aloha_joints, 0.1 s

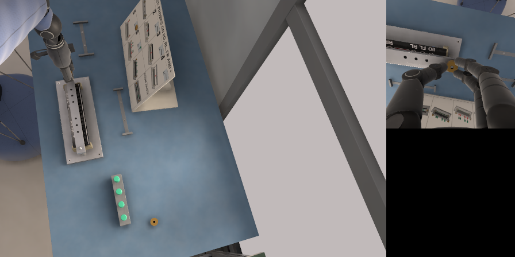R joints 123 31 -121 136 -62 11 75, 532 -114 963, 0 0 -100, -42 91 0, 13, tips 0 -18 176, 15 18 177, -15 17 177. Torso joints 650. Base. Camera 876 -682 2002, 13 36 -93, 99 6 16
[2.153, 0.535, -2.110, 2.366, -1.078, 0.197, 1.317, 0.09, 0.000, -0.018, 0.176, 0.015, 0.018, 0.177, -0.015, 0.017, 0.177, 0.650, 0.000, 0.000, 0.000]

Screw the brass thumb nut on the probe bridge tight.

[2.145, 0.540, -2.096, 2.369, -1.088, 0.199, 1.737, 0.00, 0.000, 0.006, 0.164, 0.015, 0.000, 0.170, -0.015, 0.001, 0.170, 0.650, 0.000, 0.000, 0.000]
